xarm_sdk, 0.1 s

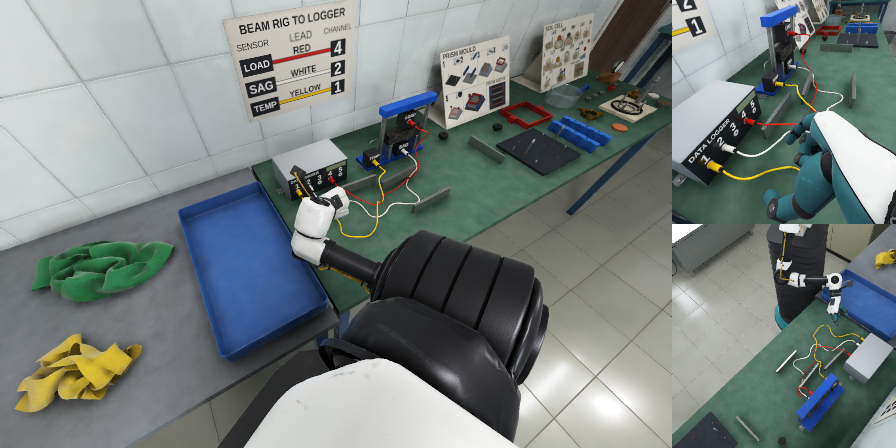R 380 -496 119, 60 -22 -77, -34 -94 0, 42, tips 15 7 119, 15 86 120, 6 43 74, -10 40 66, -21 39 59. Base. Head -55 51. Camera 33 -68 703, 36 -51 -78, -82 -57 0
arm.set_servo_cartesian([379.6, -495.7, 119.1, 179.8, -40.1, -19.7])
arm.set_gripper_position(375)
arm.move_thumb(14.7, 7.4, 119.0)
arm.move_index(14.7, 86.3, 119.9)
arm.move_middle(6.4, 43.3, 74.3)
arm.move_ring(-10.0, 40.4, 65.9)
arm.move_little(-21.4, 38.7, 59.3)
base.move(0.0, 0.0, 0.0)
head.move(-54.9, 51.1)

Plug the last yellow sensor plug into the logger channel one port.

arm.set_servo_cartesian([380.7, -495.9, 119.2, 179.8, -40.1, -19.7])
arm.set_gripper_position(376)
arm.move_thumb(13.9, 7.2, 119.1)
arm.move_index(14.8, 86.2, 119.9)
arm.move_middle(6.4, 43.3, 74.4)
arm.move_ring(-10.1, 40.4, 65.6)
arm.move_little(-21.1, 38.7, 59.3)
base.move(-0.1, 0.1, 0.0)
head.move(-54.8, 51.1)
